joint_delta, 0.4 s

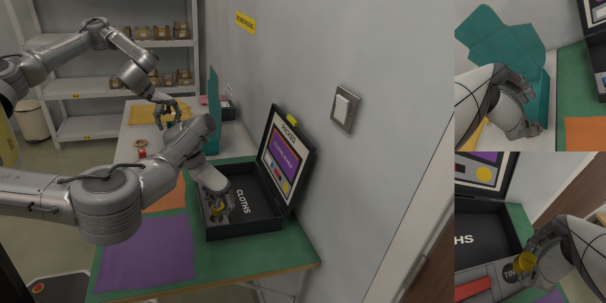R joints 79 39 -73 85 -129 97 -73, 689 -126 113, 2 2 -100, 68 -73 0, 33, tips 14 24 134, 26 73 135, 7 73 135, -11 47 60. L joints 88 72 -80 118 -117 85 -82, 571 258 200, 0 0 -100, -87 -50 0, 43, tips 14 -21 134, 25 -81 136, 7 -81 135, -11 -44 71. Torso joints 695. Base. Camera 563 -743 701, 20 82 -53, 97 -22 2

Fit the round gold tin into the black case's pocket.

R495490496501493490504485t501514497i499492498m500492497r500499500 L500500500500500500500501t500500500i500501500m500499500r500500500
